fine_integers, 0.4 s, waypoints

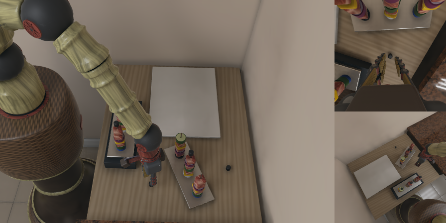R 459 -287 67, 0 0 -100, 23 -97 0, 29. Base. Camera 439 -770 1138, 9 58 -81, 99 -13 1
45931,-28708,6729,-31175,-3588,-74,2853,0,0,0

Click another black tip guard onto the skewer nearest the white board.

45708,-28769,3357,-31225,-3602,-65,2854,8,1,0
